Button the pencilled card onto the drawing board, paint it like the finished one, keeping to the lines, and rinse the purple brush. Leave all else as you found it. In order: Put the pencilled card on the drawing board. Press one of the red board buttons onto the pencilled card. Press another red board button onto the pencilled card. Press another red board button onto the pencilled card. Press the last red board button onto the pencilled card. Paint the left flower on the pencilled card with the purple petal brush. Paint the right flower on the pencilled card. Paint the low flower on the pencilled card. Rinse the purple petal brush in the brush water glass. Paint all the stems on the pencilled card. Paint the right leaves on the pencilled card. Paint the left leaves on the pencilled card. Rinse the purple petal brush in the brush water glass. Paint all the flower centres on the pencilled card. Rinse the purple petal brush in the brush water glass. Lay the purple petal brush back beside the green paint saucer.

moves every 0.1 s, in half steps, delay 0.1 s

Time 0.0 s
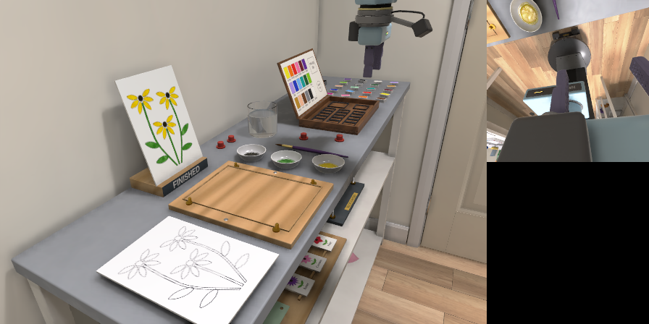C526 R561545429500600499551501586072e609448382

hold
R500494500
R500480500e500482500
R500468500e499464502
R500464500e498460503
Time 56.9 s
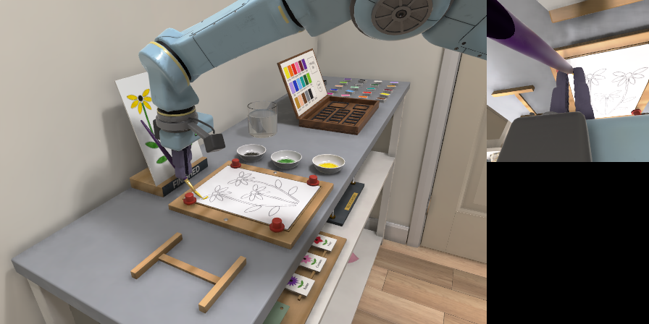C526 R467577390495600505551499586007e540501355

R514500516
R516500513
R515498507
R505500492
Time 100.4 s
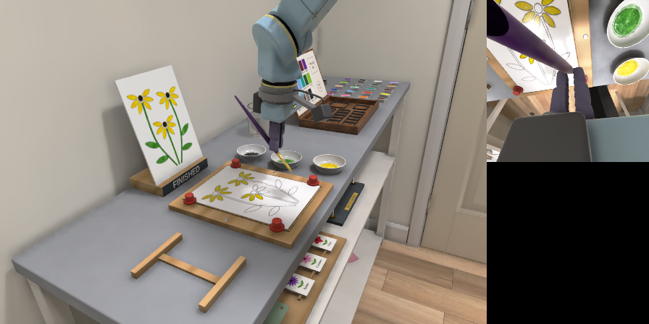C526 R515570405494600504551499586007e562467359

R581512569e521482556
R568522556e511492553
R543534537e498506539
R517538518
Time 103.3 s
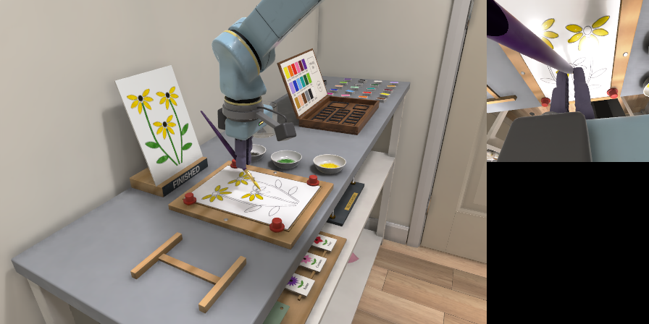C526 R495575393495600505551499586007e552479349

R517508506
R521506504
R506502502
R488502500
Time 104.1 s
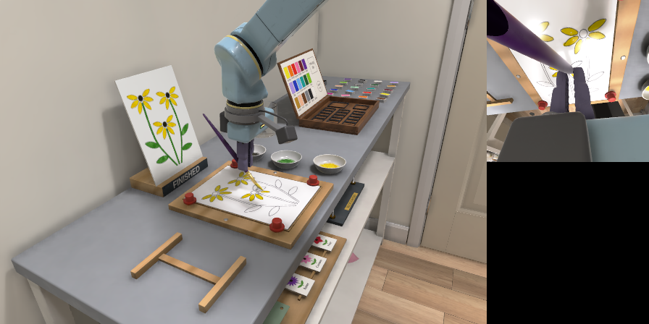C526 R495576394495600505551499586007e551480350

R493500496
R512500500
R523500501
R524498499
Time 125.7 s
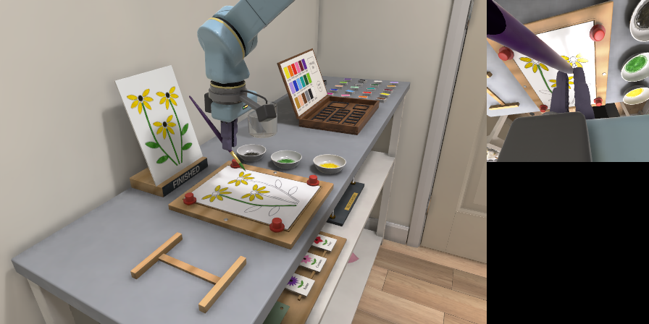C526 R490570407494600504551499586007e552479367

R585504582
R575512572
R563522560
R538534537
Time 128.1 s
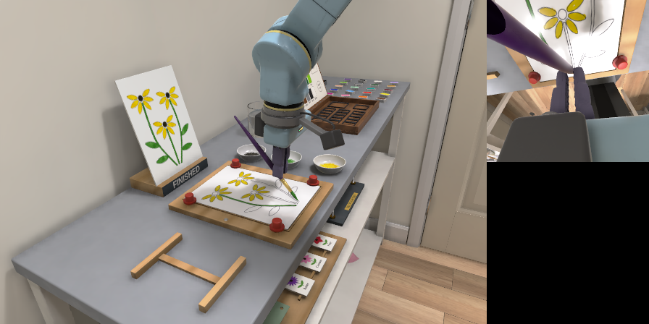C526 R511574382495600505551499586007e564464353

hold
hold
R499502502
R499504502
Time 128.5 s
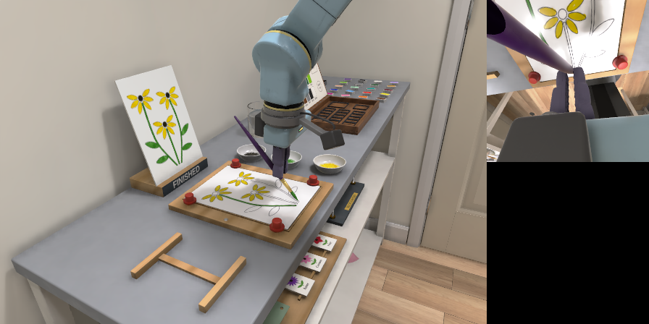C526 R511574382495600505551499586007e564465353

R499506502
R499506502
R495506504
R492506505
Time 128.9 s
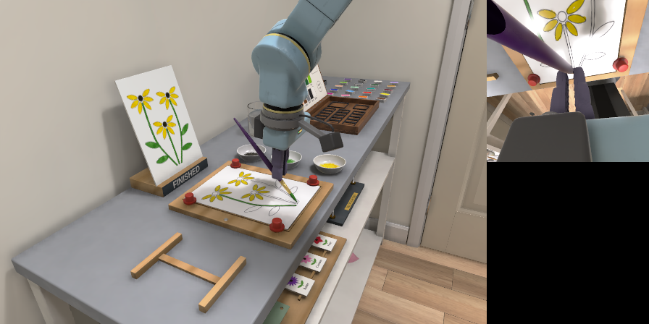C526 R510575382495600505551499586007e563466354

R488506507
R486506510
R483504511
R483502511
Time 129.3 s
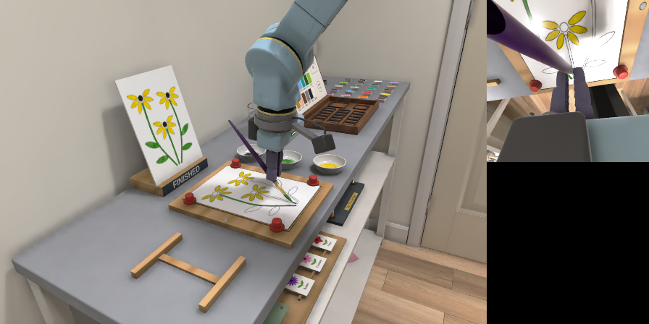C526 R508577384495600505551499586007e561467355

R483500511
R482500512
R482500512
R481500511
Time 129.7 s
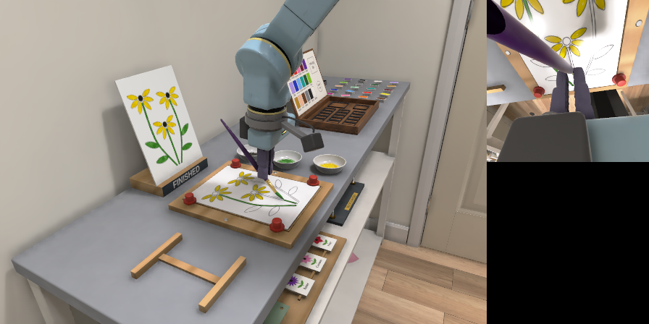C526 R503577386495600505551499586007e558470356

R481500511
R482500512
R483500511
R482500510
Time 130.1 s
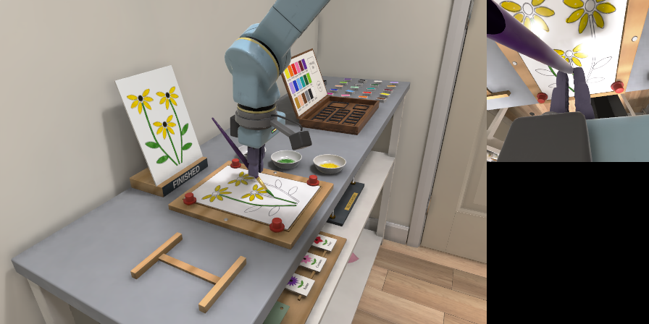C526 R499577389495600504551499586007e556472358

R481500511
R482500512
R482500510
R482500510
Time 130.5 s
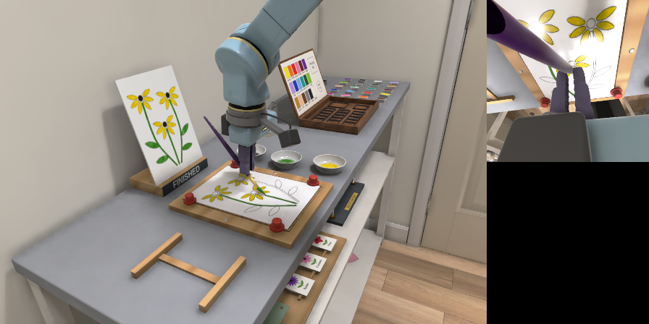C526 R496577391495600504551499586007e555474359

R486502507e491512499
R491500506e495508497
R497492501
R504486498
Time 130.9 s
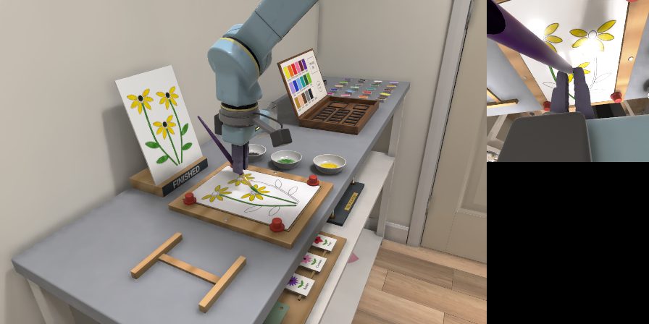C526 R493577392495600504551499586007e553477359

R504488498
hold
hold
hold
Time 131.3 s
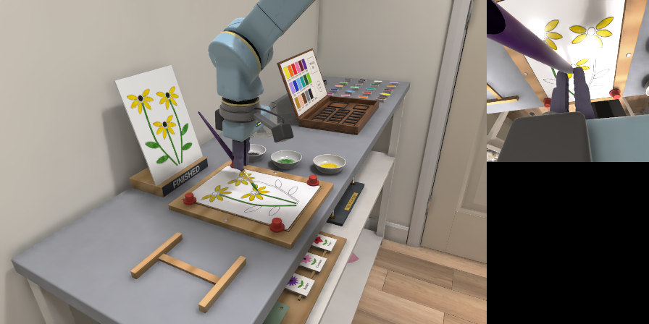C526 R494575392495600505551499586007e554475359

R507494512
R515486529
R529480555
R540480578
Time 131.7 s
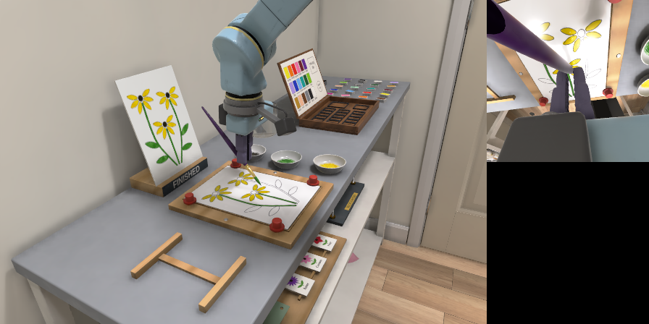C526 R497572398495600505551499586007e556473363

R548484598
R554496604
R550508599
R544518586
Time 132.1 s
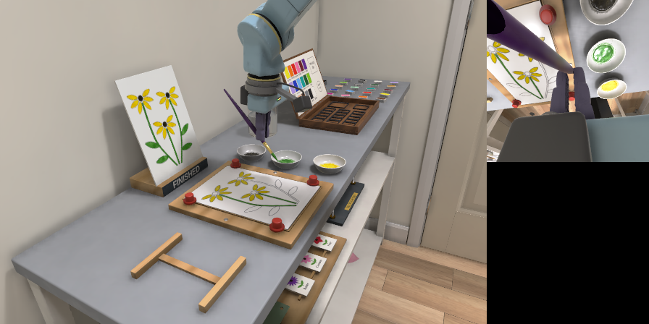C526 R506571417494600504551499586007e559470373

R530532557
R515540531
R502534511
R498522506
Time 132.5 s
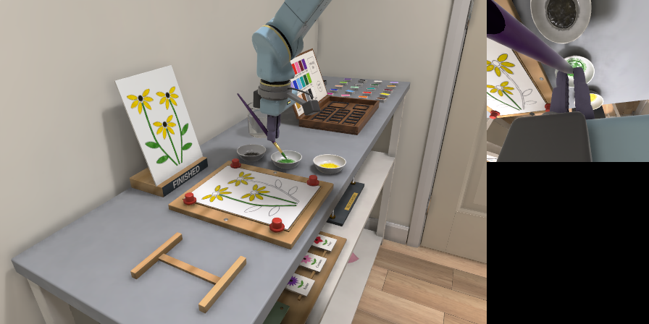C526 R511578428495600504551499586007e559474384

R493508503
R493498503
R496478500e501492487
R499462490
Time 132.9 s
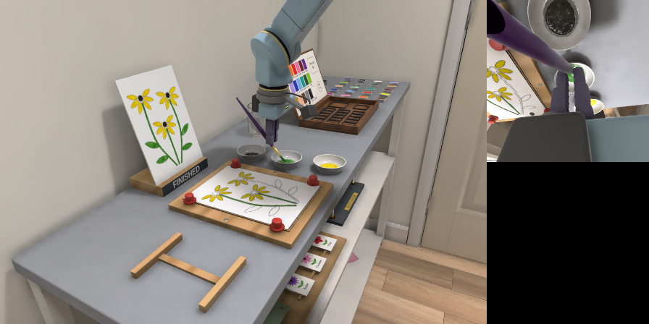C526 R510578429495600504551499586007e558475384

R502460461
R504466431
R502478401
R500492386
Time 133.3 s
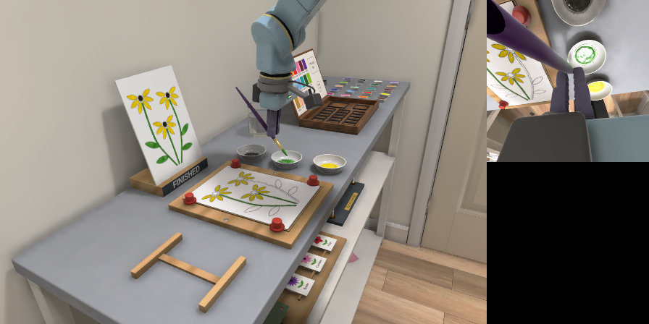C526 R511571418494600505551499586007e561469377

R499502380
R501506381
R501512398
R500516419
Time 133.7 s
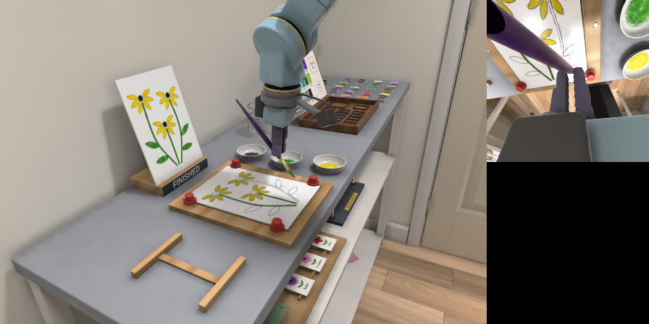C526 R511571393495600505551499586007e564464361

R499516450
R499512473
R499506490
hold
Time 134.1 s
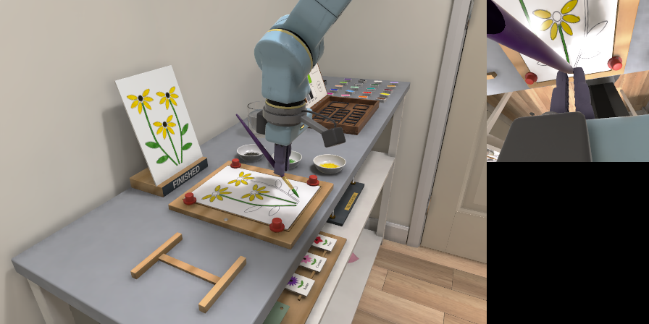C526 R511574383495600505551499586007e564464354

R500500500
hold
hold
R500502500
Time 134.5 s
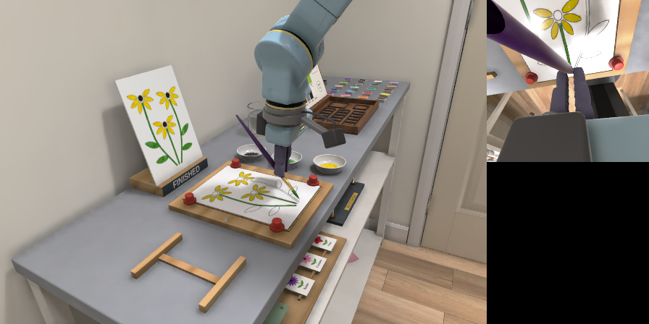C526 R512574383495600505551499586007e564464354

R499504502
R499506502
R498506503
R497506505
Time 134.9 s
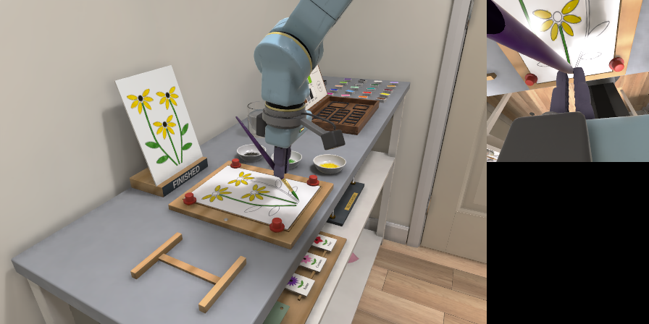C526 R511575383495600505551499586007e563465355

R495506508
R492506512
R491506513
R490504515
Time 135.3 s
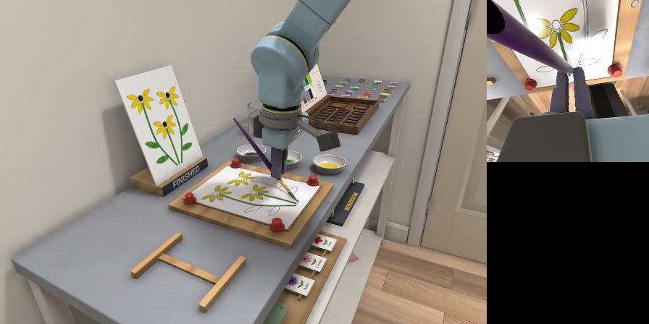C526 R510576385495600505551499586007e562466356

R491502518
R490500520
R488500518
R487500520
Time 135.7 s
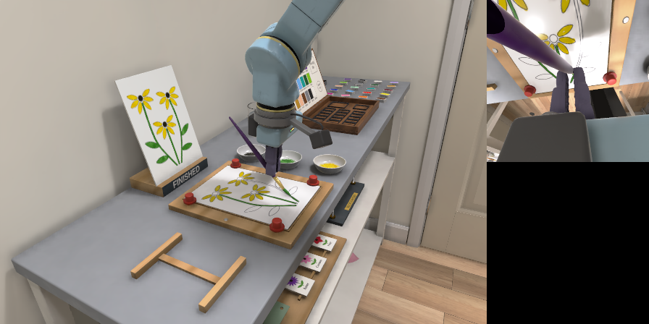C526 R507577389495600505551499586007e560468359

R489500521
R489500521
R485500519
R485500519
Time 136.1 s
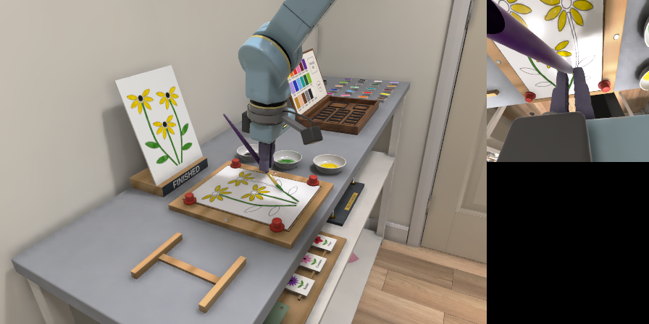C526 R505577393495600504551499586007e559469361

R486500522
R485500519e490514505
R484500518
R483500515
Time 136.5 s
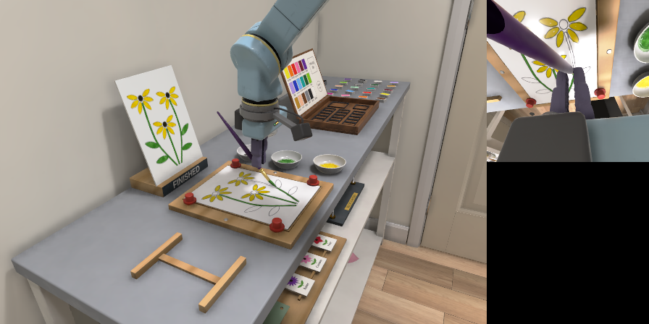C526 R502577397495600504551499586007e557472363

R482500517
R481500514
R480500513
R480502513
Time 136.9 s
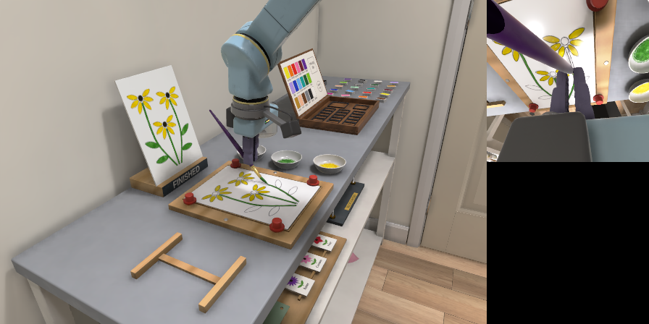C526 R497577401495600505551499586007e555475365

R480502513
R480500513
R478500512
R479500510
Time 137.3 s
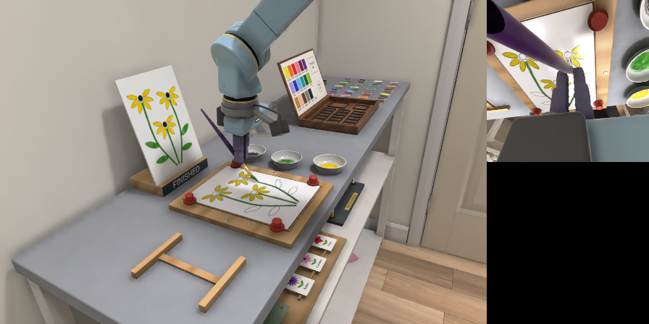C526 R492577404495600504551499586007e552479367

R479500510
R479500510
R479500510
R483500508
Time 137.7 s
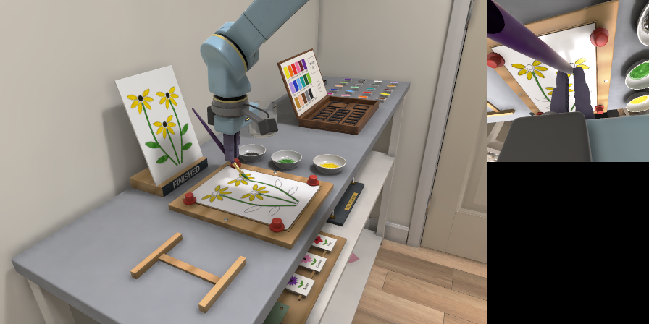C526 R488577406495600504551499586007e550482369

R490498505
R497492501
R504486498
hold
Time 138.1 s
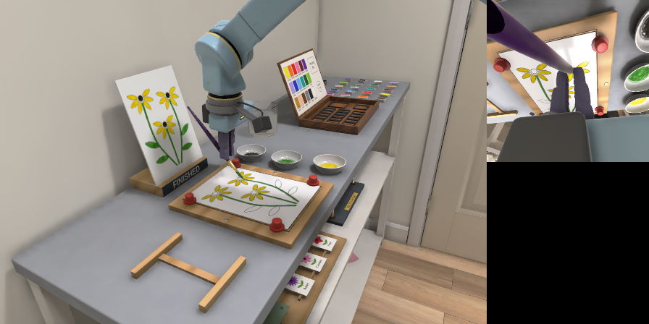C526 R486576406495600504551499586007e549483369

R503496499
hold
hold
R509494508
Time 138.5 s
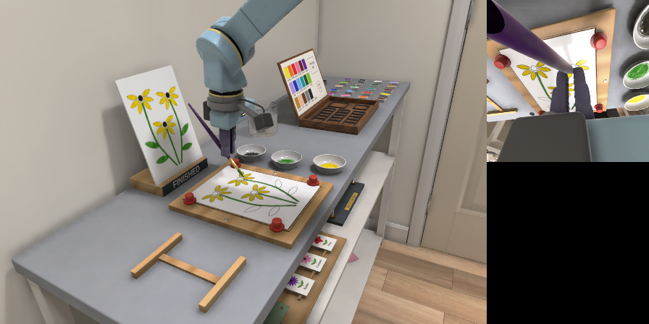C526 R487575406495600504551499586007e550482369

R523486520
R546478539
R566478557
R579488570
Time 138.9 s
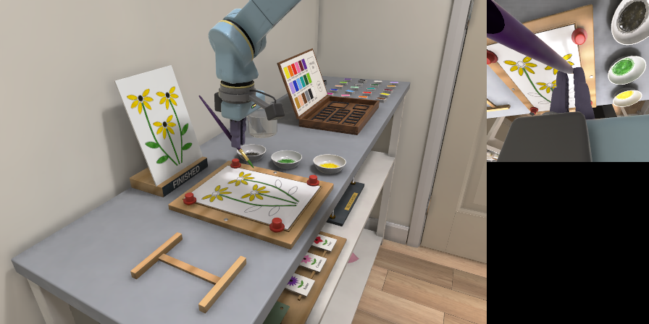C526 R494571412494600504551499586007e553478371

R584502573
R568520561
R547532542e504504527
R522538521
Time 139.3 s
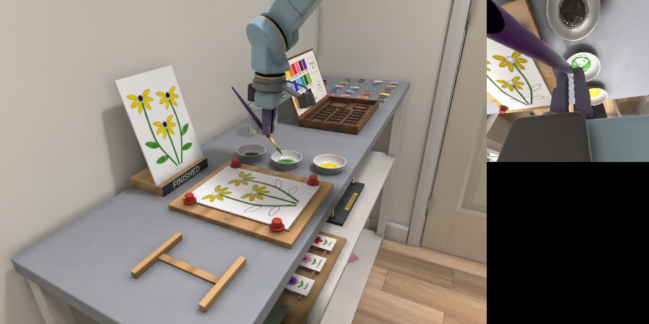C526 R509573426494600504551499586007e560472381

R505534508
R496524502
R493510503
R495494504
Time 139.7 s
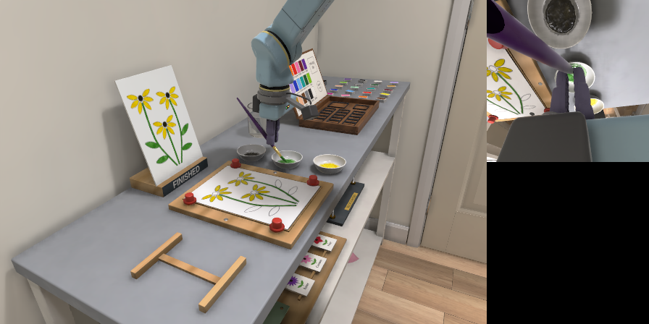C526 R510579428495600504551499586007e558475383

R497480501
R495464485
R493456467
R485466435
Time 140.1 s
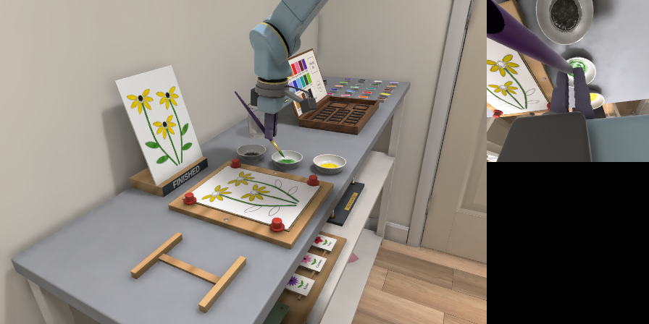C526 R509574427494600504551499586007e559473382

R478484409
R473502402
R476514415
R484518444
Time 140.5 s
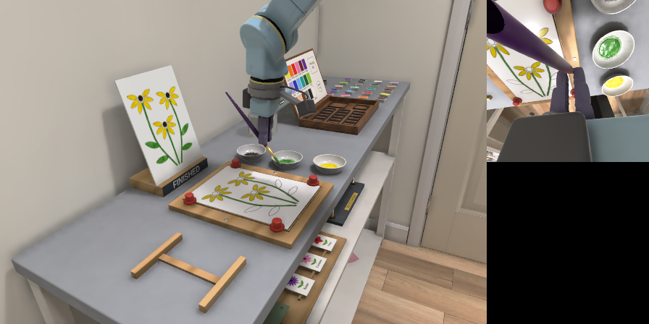C526 R505572406495600505551499586007e559470368

R491514470
R498508489
R499504497
hold
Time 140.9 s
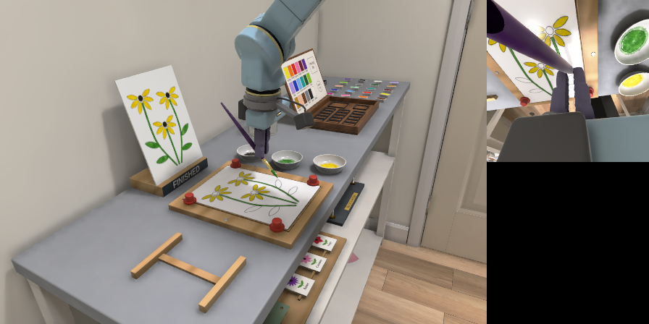C526 R504574402495600505551499586007e558470366

hold
R500502500
R500506500
R498510499
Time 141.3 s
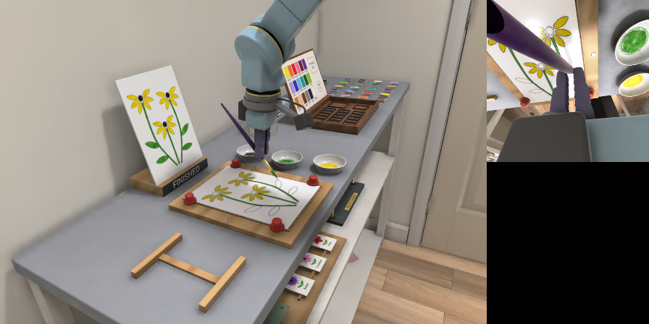C526 R504575402495600504551499586007e558471366

R498510496
R494508491
R493506486
R498502482
